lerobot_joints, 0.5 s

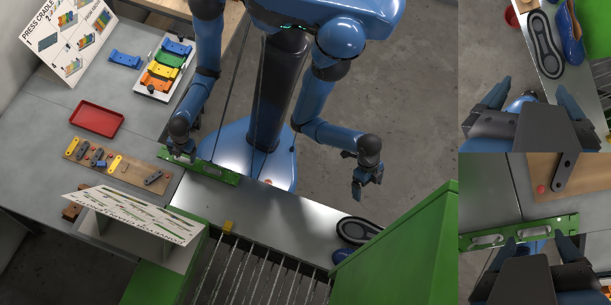R joints -13 -7 118 0 -111 4, 377 -146 60, 1 0 -100, 16 -99 0, 81. L joints 69 -9 143 0 -113 0, 195 511 195, 13 35 -93, 93 -36 0, 94. Torso joints 655. Base. Camera 930 333 1589, -39 -20 -90, -51 86 4
{"right_j1.pos": -13.1, "right_j2.pos": -6.9, "right_j3.pos": 117.9, "right_j4.pos": 0.2, "right_j5.pos": -110.5, "right_j6.pos": 4.0, "right_grip.pos": 86, "left_j1.pos": 68.5, "left_j2.pos": -8.6, "left_j3.pos": 143.3, "left_j4.pos": -0.4, "left_j5.pos": -112.9, "left_j6.pos": 0.0, "left_grip.pos": 100, "t1.pos": 654.8, "forward.pos": 0.0, "left.pos": 0.0, "turn_left.pos": 0.0}

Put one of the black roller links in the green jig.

{"right_j1.pos": -6.2, "right_j2.pos": 2.8, "right_j3.pos": 111.5, "right_j4.pos": 0.1, "right_j5.pos": -112.9, "right_j6.pos": 12.4, "right_grip.pos": 36, "left_j1.pos": 68.6, "left_j2.pos": -8.6, "left_j3.pos": 143.3, "left_j4.pos": -0.4, "left_j5.pos": -112.9, "left_j6.pos": 0.0, "left_grip.pos": 100, "t1.pos": 654.8, "forward.pos": 0.0, "left.pos": 0.0, "turn_left.pos": 0.0}
